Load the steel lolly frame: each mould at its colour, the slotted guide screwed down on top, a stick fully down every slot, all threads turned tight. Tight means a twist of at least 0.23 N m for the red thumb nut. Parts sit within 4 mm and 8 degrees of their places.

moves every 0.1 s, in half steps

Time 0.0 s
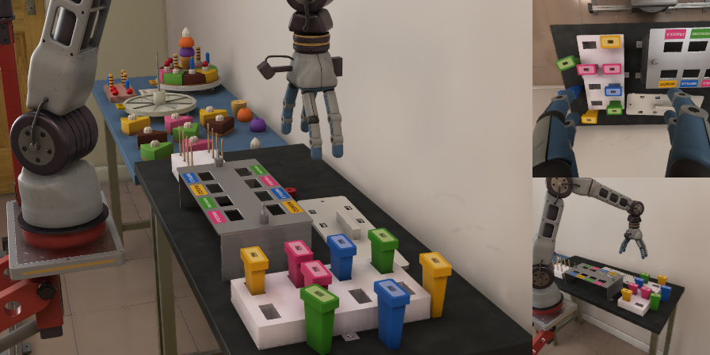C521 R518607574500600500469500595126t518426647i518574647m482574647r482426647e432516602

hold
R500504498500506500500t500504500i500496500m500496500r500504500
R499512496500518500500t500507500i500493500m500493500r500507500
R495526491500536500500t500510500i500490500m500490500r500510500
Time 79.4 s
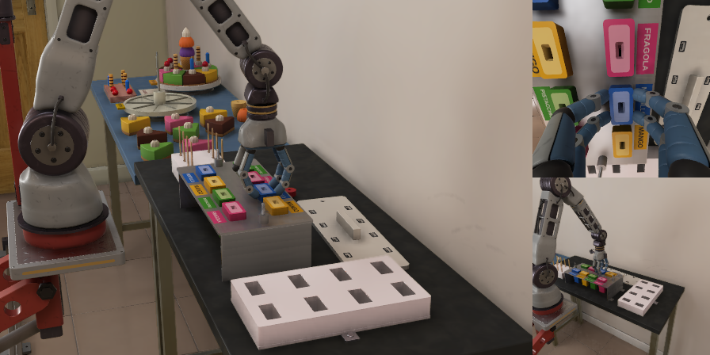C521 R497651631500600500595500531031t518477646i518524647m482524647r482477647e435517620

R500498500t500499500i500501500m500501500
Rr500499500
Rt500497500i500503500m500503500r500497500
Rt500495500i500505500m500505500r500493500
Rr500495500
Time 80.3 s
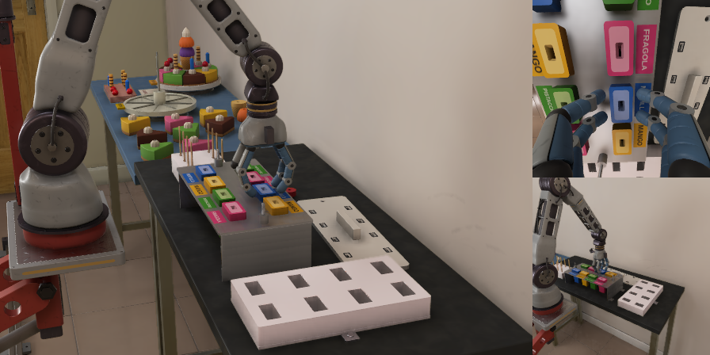C521 R497649631500600500595500531043t518471646i518530647m482530647r482471647e434516620

R514458502
R532450504t500501500i500498500m500498500r500501500
R559462510500502500500t500504500i500495500m500495500r500505500
R587480514500504500500t500505500i500494500m500494500
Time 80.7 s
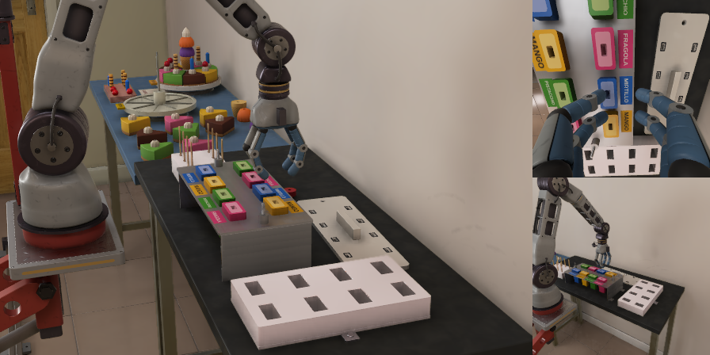C521 R505640632501600500595499530038t518473646i518527647m482527647r482473647e432516619

R607496517500504500500i500495500m500495500r500505500
R615498516500504500500t500503500i500495499m500495499r500505499
R617504516500504500500t500500501i500499500m500499500r500501500
R613510515500504500500t500502500i500496499m500496499r500504499
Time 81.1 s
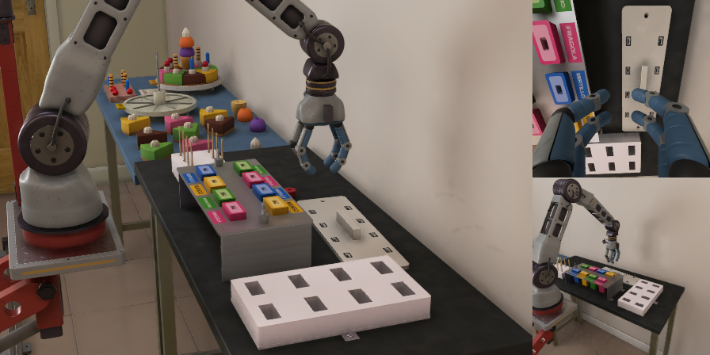C521 R529641635500600500596500527031t518476647i518523646m482523646r482477646e449523622

R593530515t500501500i500501500m500501500r500500501
R569556511500502498500
R541578508i500501500m500501500r500499500
R520588503
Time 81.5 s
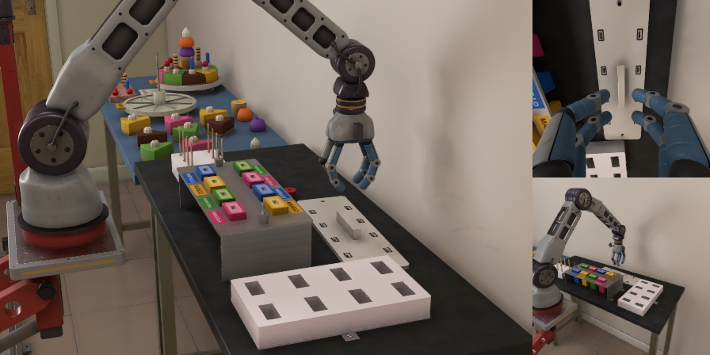C521 R541653637500600500597500526030t518477647i518523646m482523646r482478647e464533624

R504576501
R500556500
R498528500
R500512500
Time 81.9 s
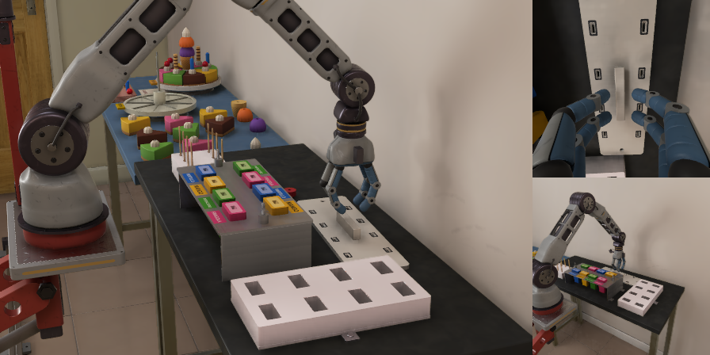C521 R541663637500600500597500526030t518477647i518523646m482523646r482477646e470538625

R500500500
hold
Rt500501500
R500510500t500502500i500498500m500498500r500503500
R498522500t500506498i500492498m500492498r500508498
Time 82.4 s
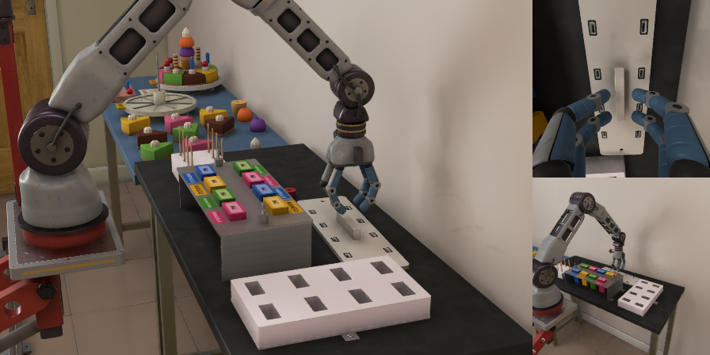C521 R541663637500600500597499526029t518478647i518523646m482523646r482478646e470539625

R498536502500502502500t500501500i500499500m500499500r500501500
R498542502t500499500
R500544500
R498534500
